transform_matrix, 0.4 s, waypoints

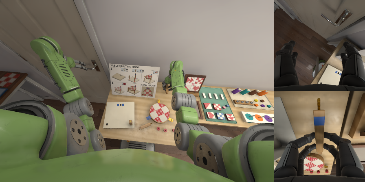R 590 -229 921, -12 0 -99, -1 -100 1, 15, tips 19 -15 145, 18 16 146, -18 16 146, -18 -15 145. L 507 489 1171, 32 22 -92, 56 -83 0, 126, tips 18 74 147, 18 -74 147, -18 -74 147, -18 74 147. Base. Camera 102 7 1649, 51 5 -86, 10 -99 0
right matrix: 0.993 -0.010 -0.120 0.590 -0.011 -1.000 -0.004 -0.229 -0.120 0.005 -0.993 0.921; gripper: 0.015; thumb: 0.019 -0.015 0.145; index: 0.018 0.016 0.146; middle: -0.018 0.016 0.146; ring: -0.018 -0.015 0.145
left matrix: 0.766 0.557 0.321 0.507 0.514 -0.830 0.216 0.489 0.386 0.000 -0.922 1.171; gripper: 0.126; thumb: 0.018 0.074 0.147; index: 0.018 -0.074 0.147; middle: -0.018 -0.074 0.147; ring: -0.018 0.074 0.147
base: 0.000 0.000 0.000

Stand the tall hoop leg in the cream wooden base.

right matrix: 0.994 -0.052 0.100 0.567 -0.039 -0.992 -0.123 -0.202 0.106 0.119 -0.987 1.001; gripper: 0.001; thumb: 0.019 0.009 0.132; index: 0.018 -0.020 0.123; middle: -0.018 -0.021 0.122; ring: -0.018 0.023 0.122
left matrix: 0.766 0.557 0.321 0.507 0.514 -0.830 0.215 0.489 0.386 0.001 -0.922 1.171
